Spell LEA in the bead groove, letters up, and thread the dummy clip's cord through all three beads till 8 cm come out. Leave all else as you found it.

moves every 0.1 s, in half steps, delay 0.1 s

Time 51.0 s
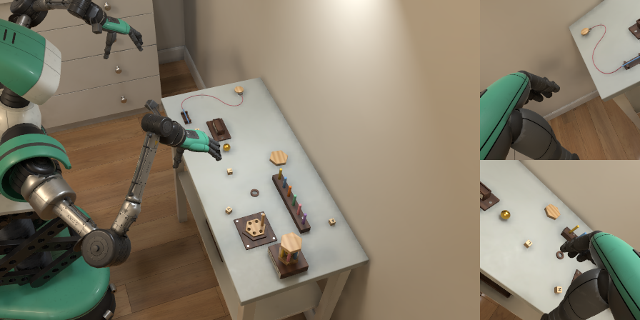C549 R481777489499600500589501545096t515488623i521606624m504606625r487607622l472604602e430776414 L414767598500600500411500454096t515512623i521394624m504394625r487393622l472396602e330754633

hold
Rm500498500
Ri498500500m500481499r500489501l500498501
Ri496500500m500456485r500458494l502476507
Ri495500500m502446462r502437467l506446496
Rm502461457r503451448l507440468
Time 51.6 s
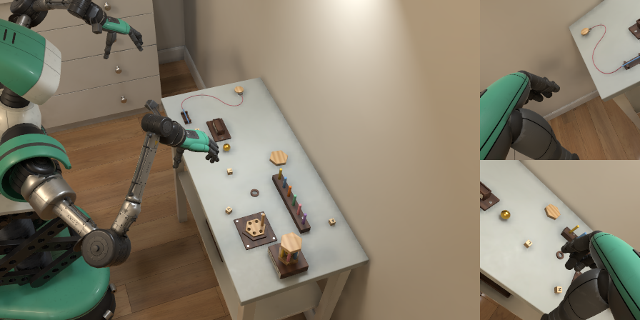C549 R481777489499600500589501545091t515488623i519605624m504582622r487588622l472597606e430776414 L414767598500600500411500454096t515512623i521394624m504394625r487393622l472396602e330754633

Ri498500500m502484470l505463455
Rl501490466
Rm500499494
Rm500500496r500500498l500502495
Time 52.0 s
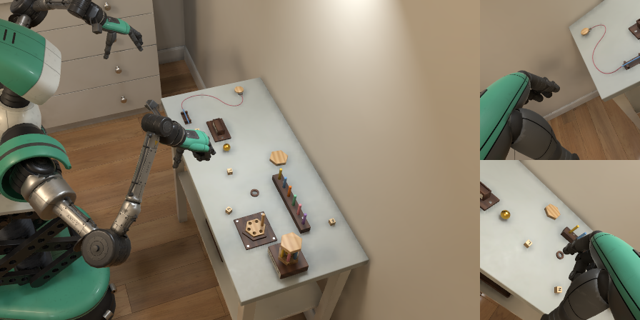C549 R481777489499600500589501545071t515488623i515605624m506544578r490539571l479538566e430776414 L414767598500600500411500454096t515512623i521394624m504394625r487393622l472396602e330754633

Rr500501496l501501497 B502498500
Rr500501496 B507492500
Rr500500498l500500499 B514483500
Rr500500499 B521475500
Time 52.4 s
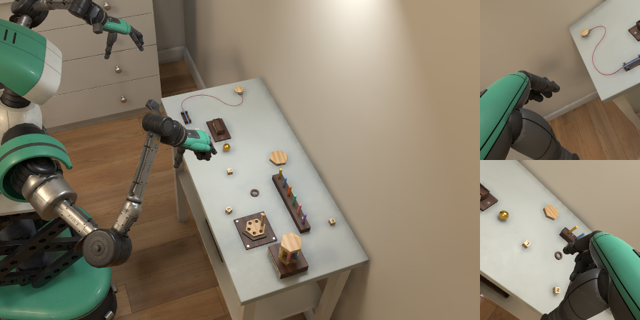C549 R481777489500600500589500545072t515488623i515606624m506544575r490540567l479539560e432776414 L415767597501600499411501454096t515512623i521394624m504394625r487393622l472396602e332754632

B527469500
R504502498 L504500498 B532464501
B535460501
B536458501
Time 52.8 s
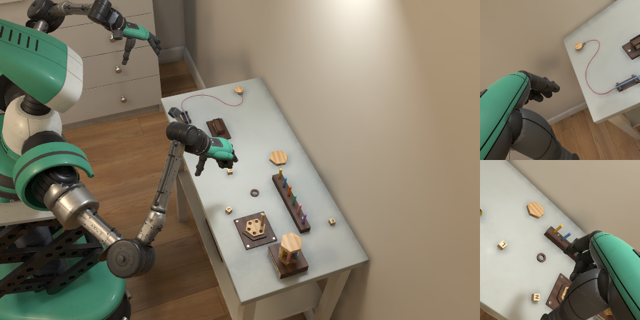C549 R499777482500600500589501545072t515488623i515606624m506544575r490540566l479539560e446776408 L432767590501600500411500454096t515512623i521394624m504394625r487393622l472396602e346754626

B536458500
B534460500
B531464500
B527469501
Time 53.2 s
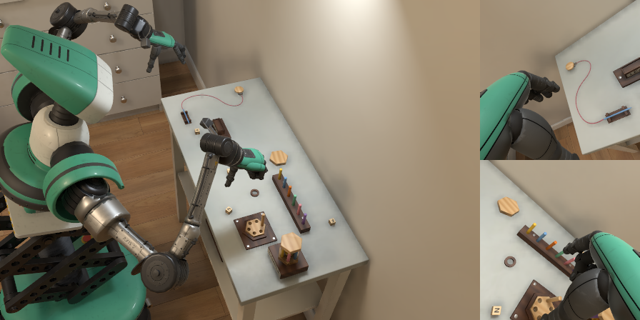C549 R518778474499600500589501545072t515488623i515606624m506544575r490540566l479539560e467776400 L451767582500600500411500454096t515512623i521394624m504394625r487393622l472396602e367754618

B521476500
B514484500
B506492500
hold
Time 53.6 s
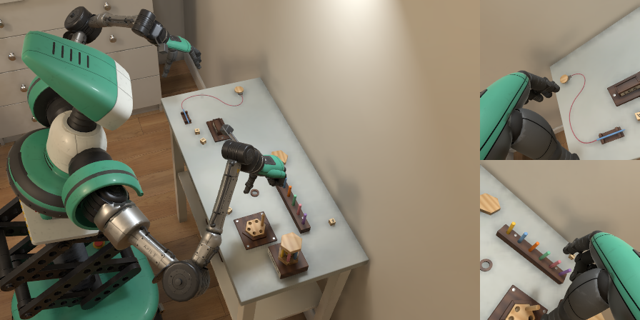C549 R531778469499600500589501545072t515488623i515606624m506544575r490540566l479539560e480776395 L464767577500600500411500454096t515512623i521394624m504394625r487393622l472396602e380754613

hold
hold
hold
hold
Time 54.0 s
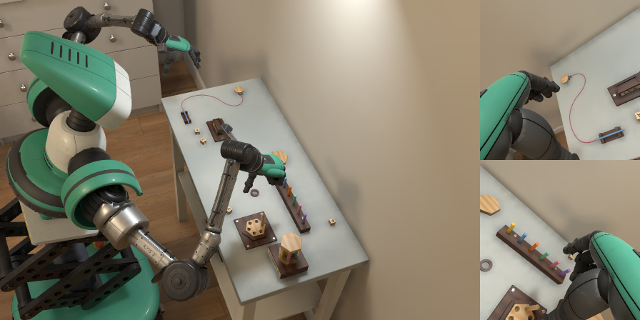C549 R531777469500600500589501545072t515488623i515606624m506544575r490540566l479539560e481776394 L463767577501600500411500454096t515512623i521394624m504394625r487393622l472396602e380754612

hold
hold
R494504510500488500500t500505501i500496501 L484502511
R488510523498474499500t500510502i500490502 L467504522
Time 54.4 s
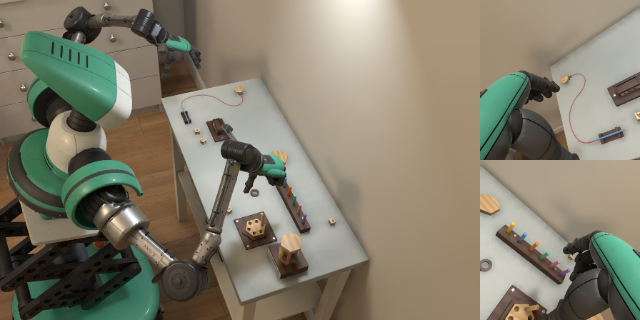C549 R531777469499600500589501546071t515488623i515605624m506544575r490540566l479539560e481776394 L464767577500600500411500454096t515512623i521394624m504394625r488393622l472396602e380754612

R480514535497456498500t500512501i500489501 L441506538
R476516542497442498500t500513500i500487500 L423508551500502500500
R475518543498430496500t500510500i500489500 L407510562
R478516543498422496500t500511500i500488500 L399512567
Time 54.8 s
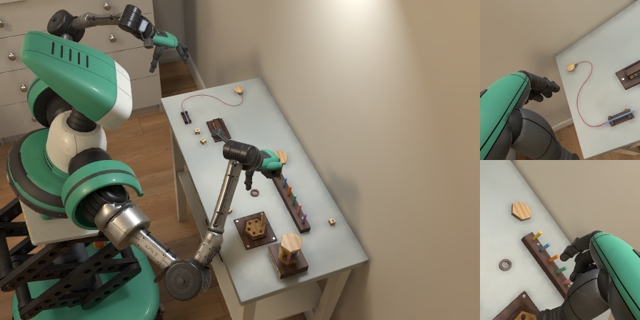C549 R528780476501600498573501568051t515501625i515592625m506544575r490540566l479539560e482779396 L453768584501600500411501454096t515512623i521394624m504394625r487393622l472396602e365758612

R477516540498418496500t500512500i500488500 L404512563
R478516538500418496500t500511500i500488500 L417510554501502503500
R480516535500418496500t500509500i500489500 L439506540
R483516534500418496500t500509500i500495500 L460504527e458516476
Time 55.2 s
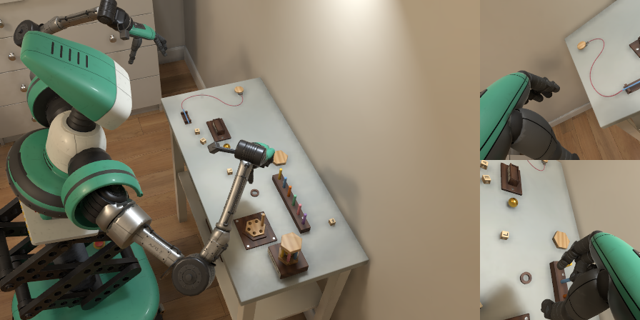C549 R523784484505600498525501597029t515515625i515576625m506544575r490540566l479539560e485783402 L434771597501600500411501455096t515512623i521394624m504394625r487393622l472396602e339763604

R483514534500418496500t500498500 L482502514
R481514533500418496500t500507498i500490498m500500499r500500499l500500499 L494500506
R481514533501418494500t500502500i500498500m500499500r499500500l501500500
R481516533501418494500t500506499i500496499m500500499r500500499e525488551
